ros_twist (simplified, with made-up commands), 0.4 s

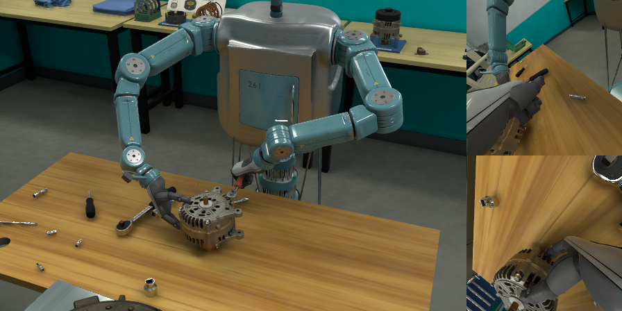R 575 -75 95, 14 99 -1, 3 -1 -100, 81, tips 23 1 125, 23 97 127, 5 95 126. L 426 44 101, -13 3 -99, -9 99 4, 0, tips 55 -100 78, 24 -42 55, 5 -40 52. Base. Camera 1671 512 958, -81 -33 -48, -38 93 -1

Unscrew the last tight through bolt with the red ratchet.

right_twist: {linear: {x: 0.000, y: 0.000, z: 0.000}, angular: {x: 0.00, y: 0.00, z: 0.00}}
right_gripper: {position: 0.066}
right_thumb: {thumb_x: 0.000, thumb_y: 0.000, thumb_z: 0.000}
right_index: {index_x: 0.000, index_y: 0.000, index_z: 0.000}
right_middle: {middle_x: 0.000, middle_y: 0.000, middle_z: 0.000}
left_twist: {linear: {x: 0.005, y: -0.011, z: -0.003}, angular: {x: -0.01, y: -0.02, z: 0.08}}
left_gripper: {position: 0.000}
left_thumb: {thumb_x: 0.000, thumb_y: 0.000, thumb_z: 0.000}
left_index: {index_x: 0.000, index_y: 0.000, index_z: 0.000}
left_middle: {middle_x: 0.000, middle_y: 0.000, middle_z: 0.000}
cmd_vel: {linear: {x: 0.000, y: 0.000}, angular: {z: 0.000}}
